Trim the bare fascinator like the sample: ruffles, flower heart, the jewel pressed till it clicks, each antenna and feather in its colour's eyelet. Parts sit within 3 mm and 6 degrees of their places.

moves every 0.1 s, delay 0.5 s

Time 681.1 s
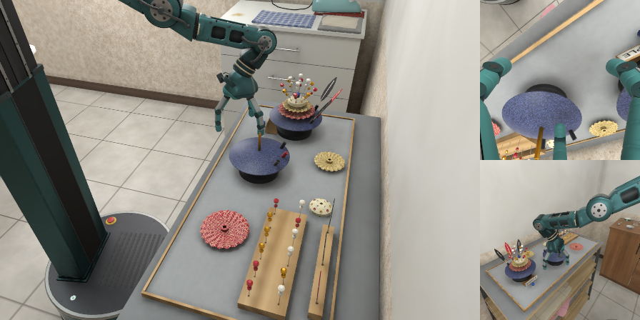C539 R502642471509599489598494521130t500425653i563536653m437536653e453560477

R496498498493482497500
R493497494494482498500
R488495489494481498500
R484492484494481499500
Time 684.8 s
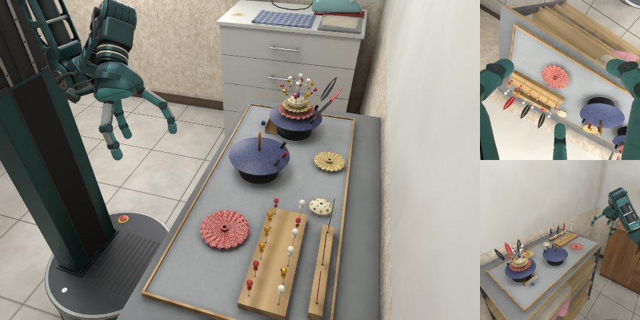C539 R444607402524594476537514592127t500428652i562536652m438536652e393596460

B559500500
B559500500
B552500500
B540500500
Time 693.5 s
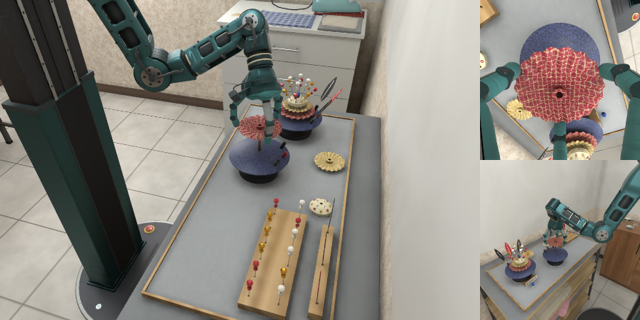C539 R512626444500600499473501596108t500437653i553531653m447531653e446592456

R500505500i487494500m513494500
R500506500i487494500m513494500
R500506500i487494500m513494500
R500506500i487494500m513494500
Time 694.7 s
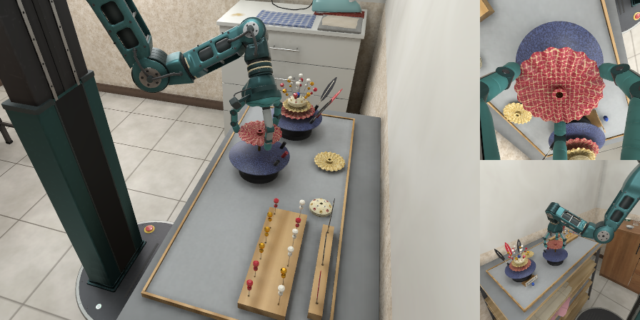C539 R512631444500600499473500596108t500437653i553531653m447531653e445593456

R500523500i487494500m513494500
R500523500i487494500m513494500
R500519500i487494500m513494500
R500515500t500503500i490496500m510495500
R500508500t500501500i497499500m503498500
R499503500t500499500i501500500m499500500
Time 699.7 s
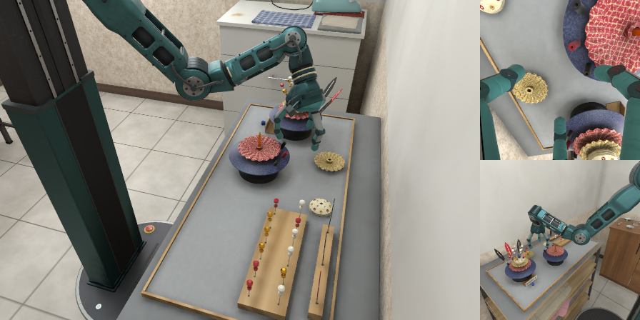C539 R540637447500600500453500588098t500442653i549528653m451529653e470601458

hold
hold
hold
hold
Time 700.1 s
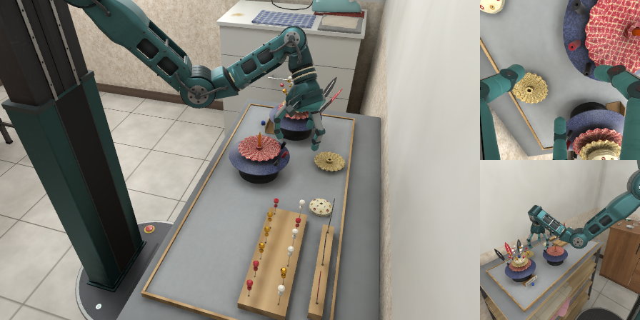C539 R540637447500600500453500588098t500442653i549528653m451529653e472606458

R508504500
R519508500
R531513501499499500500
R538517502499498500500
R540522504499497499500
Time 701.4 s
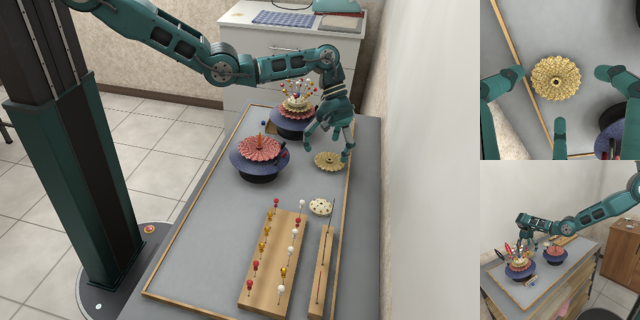C539 R562650450499600499449500586098t500442653i549528653m451529653e487591459

hold
R501504500500501500500
R502508500499502500500e505494501
R502511500e506493501
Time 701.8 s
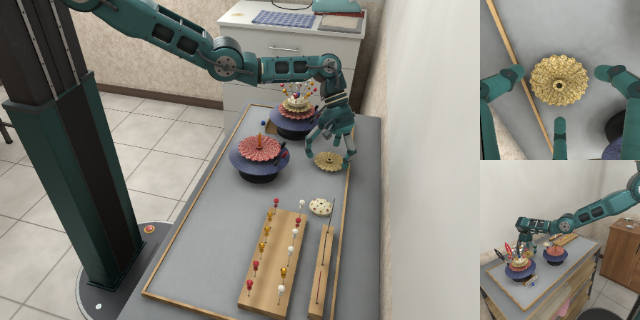C539 R564655450500600500448500586098t500442653i549528653m451529653e489588460

R500512501500501500500e505493501
R500510500
R499508500
hold
R500501500
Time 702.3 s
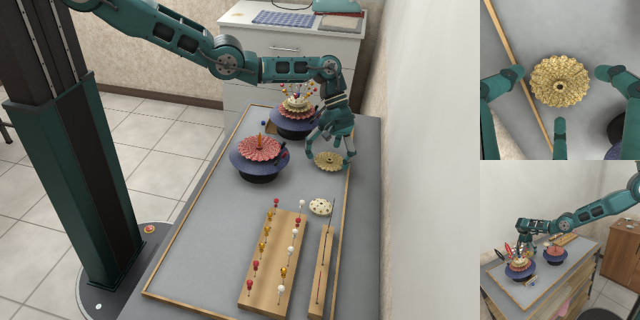C539 R564657450500600500449500586098t500442653i549528653m451529653e491586460

hold
Rt500505500i495497500m505497500
Rt500511500i491495500m509495500
Rt500511500i490494500m510494500
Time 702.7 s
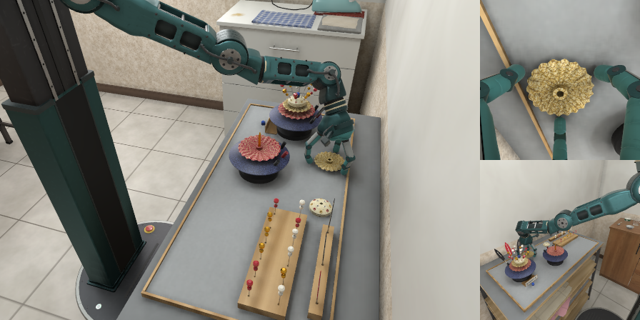C539 R564661450500600500450500587098t500442653i549528653m451529653e492583460

Rt500502500i499499500m501499500
Rt500502499i495497499m505497499
Rt500506499i490494499m510494499
Rt500509499i488493498m512493498
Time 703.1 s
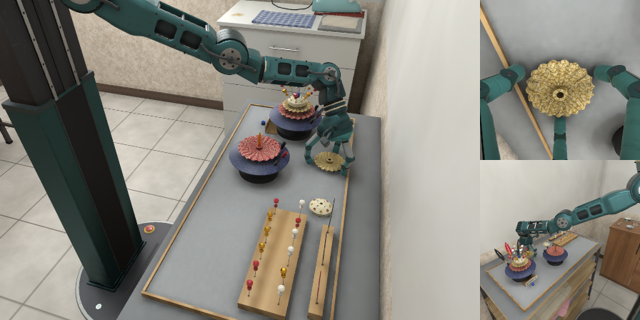C539 R564661450500600500450500587096t500443653i548528653m451528653e492583460

hold
hold
hold
hold
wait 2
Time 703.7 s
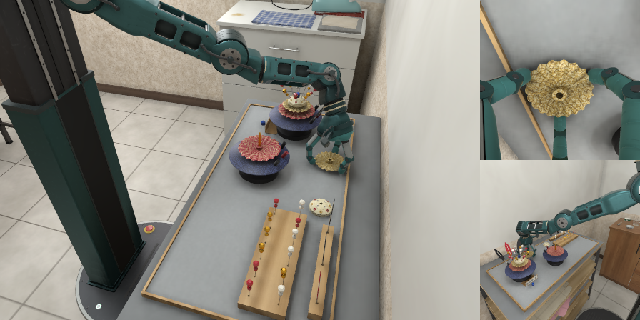C539 R564661450500600500450500587081t500451652i542524652m458524652e492583460

hold
R500492500500499500500
R498484500
R491479499500496500500
R484479498500494500500
R480479497500492500500
R476474496500490500500
R469468495500488501500
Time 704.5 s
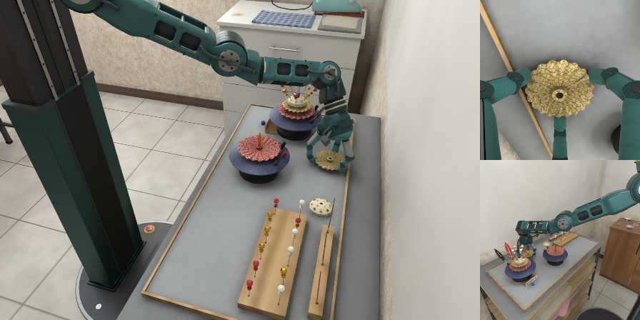C539 R564659450500600500450500586080t500451652i542524652m458524652e492585460

R461465495500487501500
R458464495500487500500
R455466494500488500500
R454468493500489501500
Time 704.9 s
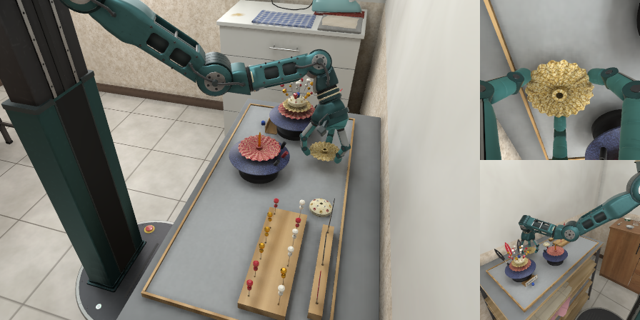C539 R558650450501600500442501582080t500451652i542524652m458524652e483597459

R453472493500491501500
R452475493500493501500
R455482494500495501500
R460489495500497501500
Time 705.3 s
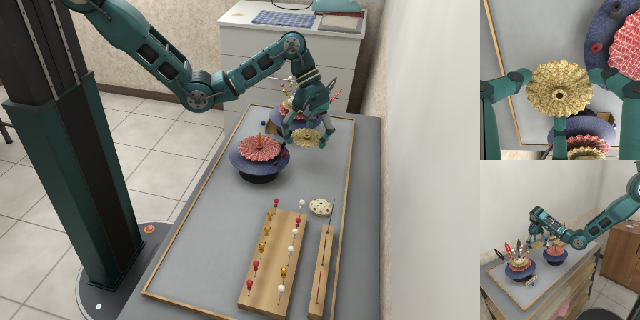C539 R542636448501600500429501570080t500451652i542524652m458524652e472608457

R471499497
R484508498
R494509499
R499505499500500501500
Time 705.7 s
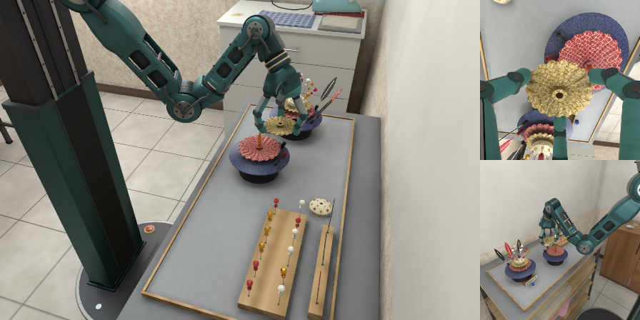C539 R522625445501600499421501561080t500451652i542524652m458524652e463615455

hold
Ri490493498m510493498
Ri490493498m510493498
R500501500i490493498m510493498
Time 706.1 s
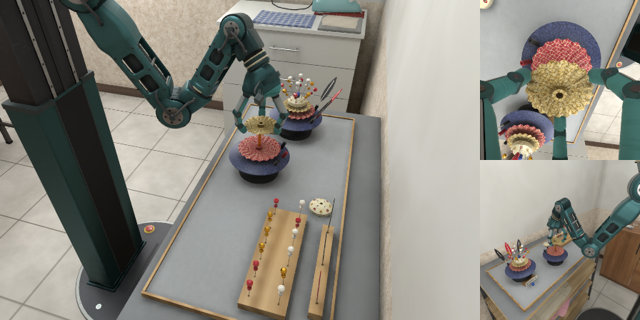C539 R512626444501600500420501559080t500451652i542524652m458524652e456619454

R500503500i490493498m510493498
R499505500i490493499m510493499
R499506500i490493499m510493499
R500506500i490493499m510492499
R500506500i490492498m510492498
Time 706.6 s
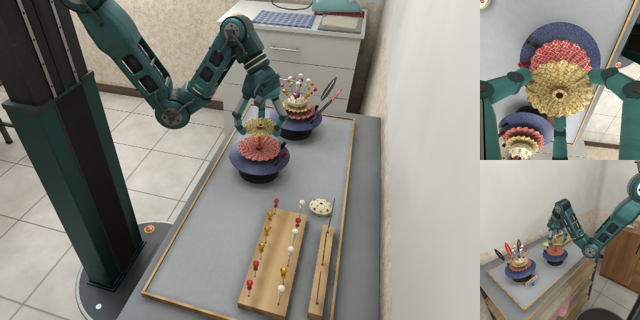C539 R512626444500600500420500559080t500451652i541524652m458524652e455619454

R500506500i490492498m510492498
R500506500i490492498m510492498
R500504500i490492498m510492498
R500502500i490492498m510492498
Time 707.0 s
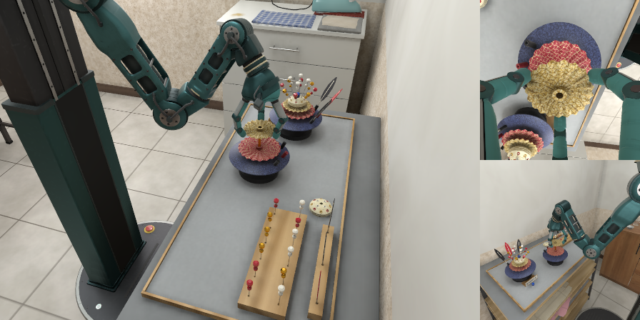C539 R512628444500600500420500559080t500451652i542524652m458524652e454620454

Ri490492498m510492498
Ri490492498m510492498
Ri490492498m509492498
R500504500i491492498m509492498
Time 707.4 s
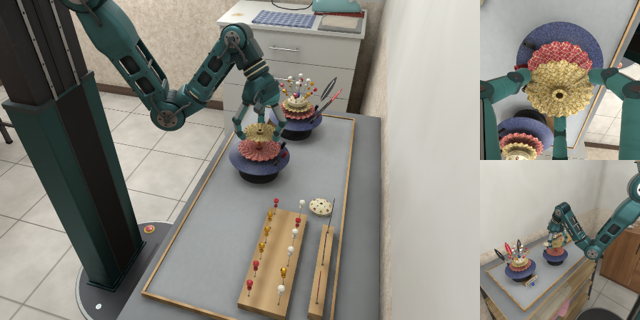C539 R512631444500600500420500559080t500451652i541524652m458524652e452620454

R500510500i491492498m509492498
R500515500i491492498m510492498
R500517500i491492499m509492499
R500515500i491492499m509492499
R500511500i491492499m509492499
R500506500t500503499i496496499m504496499
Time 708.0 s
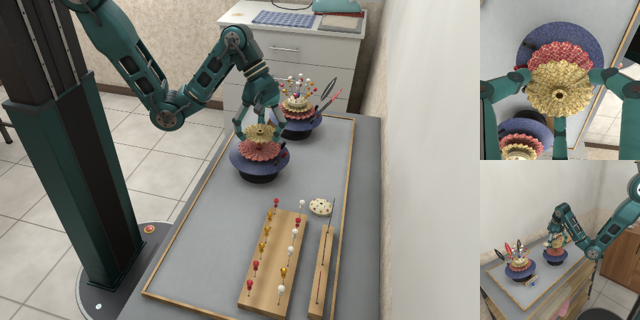C539 R512632444500600499420500559080t500451652i541524652m458524652e451621454

Rt500499500i500500499m501500500
R500500500t500499500i501500500m499500500
Rt500499500i501501500m499501500
Rt500498500i502501500m498501500
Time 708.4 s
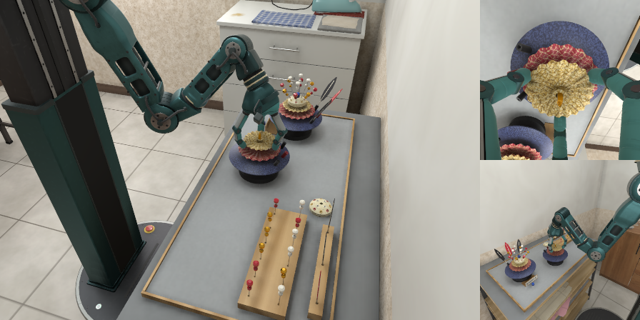C539 R512638444500600499420500559080t500451652i542524652m458524652e447622454

Rt500498500
R500500500
hold
hold
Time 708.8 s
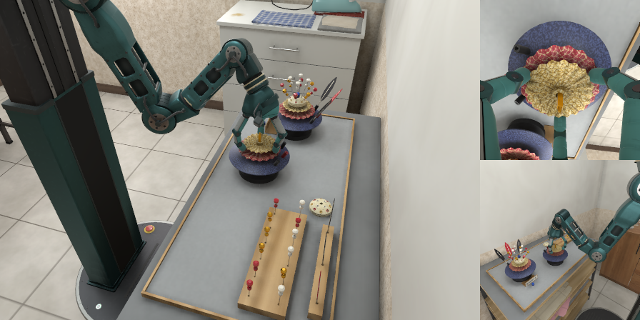C539 R512639444500600500420500559083t500449652i543525652m457525652e446623454

R501492499t500497500i503502500m497502500
R503485497500502500500t500495500i505503500m494503500
R511484489500506500500
R520490479500510500500t500504500i496498500m503498500
R530496469500512500500t500511500i490494500m510494500
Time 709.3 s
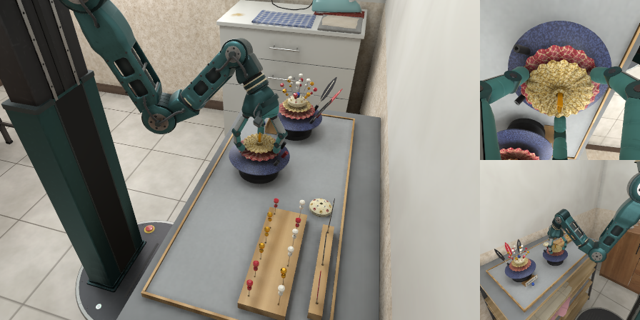C539 R512639444500600500420500559087t500448652i545526652m456526652e446623454

R535501464500513500500t500512500i489494500m511494500
R537506461500513500500t500503500i499499500m502499500
R537509461500512500500t500504499i494497499m505497499
R537513462500512499500t500502500i498499500m502499500
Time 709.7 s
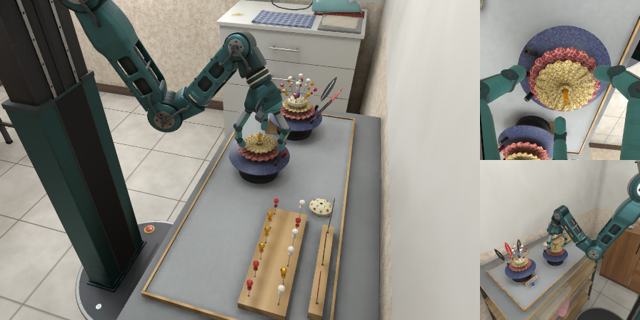C539 R515634441500600500423500563097t500443652i549528652m451528652e450621453

R537515463500512499500t500505500i496498500m504498500
R535520464499513499500t500503500i497498500m504498500
R533523466499512499500t500501500i499499500m501499500
R525527474499510499500t500503500i497498500m503498500
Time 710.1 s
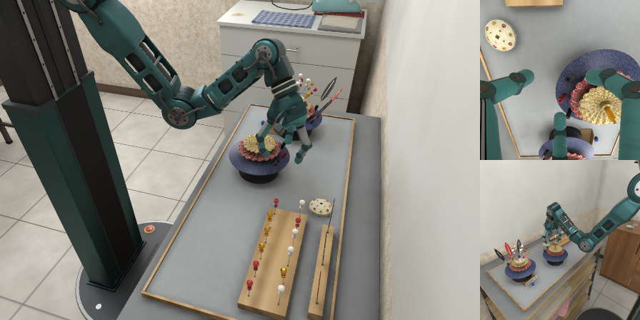C539 R528635426499600500435499576076t500454652i540523652m460523652e462615448

R516527483499508499500t500501500i500500501m500500501
R508524493499505499500
R503518498t500499500m499500500
R501510501500501499500
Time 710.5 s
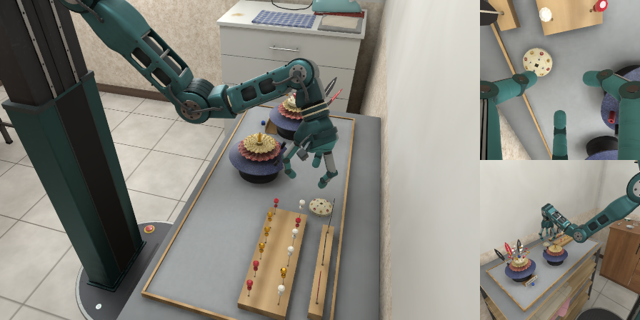C539 R543642411499600500450499586067t500458652i536521652m464521652e472607441

R500505501
R500501500
hold
hold
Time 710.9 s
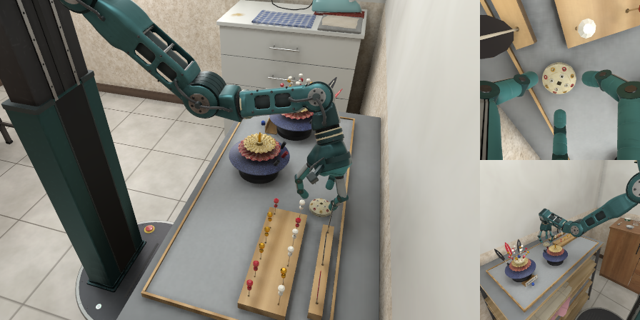C539 R549652405499600500458500591065t500459652i535520653m464521653e478600438

R500501500500499500500
R501504500
R501510500
R500515500
R500516500
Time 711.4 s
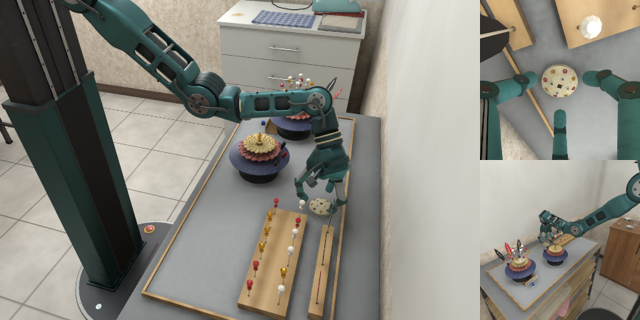C539 R549654405500600500459500591066t500459652i536521653m464521652e478601438

R500514500
R500508500
hold
hold
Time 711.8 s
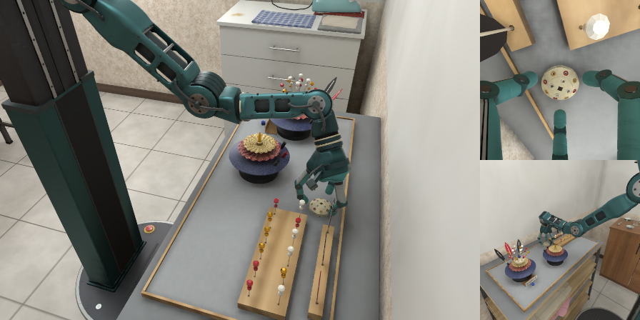C539 R549657405500600500458500591066t500459652i536521653m464521652e478600438

Rt500502500i497499500m502499500
Rt500508500i493496500m507496500
Rt500511500i489494500m510494500
Rt500501500i497498499m502499499
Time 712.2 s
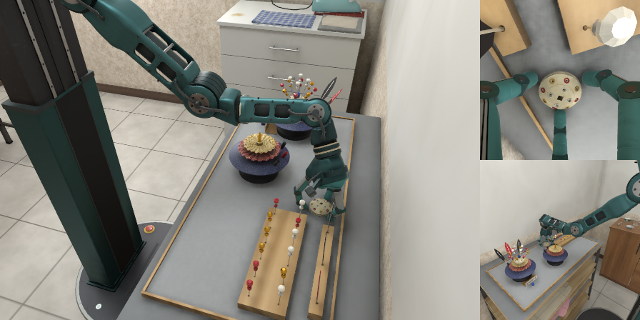C539 R549661405500600500458500591066t500459652i536521653m464521652e478600438

R501501500t500505498i490494497m508495497
Rt500512496i483490494m516491494
Rt500516495i479488492m520488492
hold
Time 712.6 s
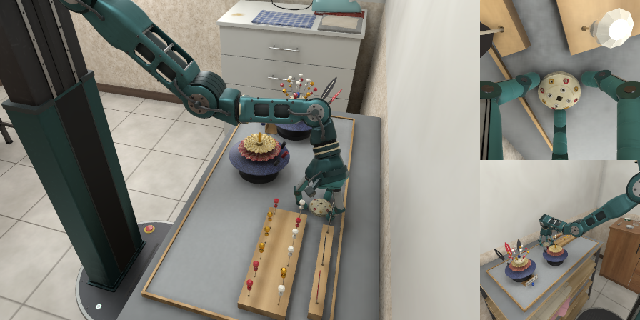C539 R549661405500600500458500591058t500464652i533519653m468518653e478600438

hold
hold
hold
hold
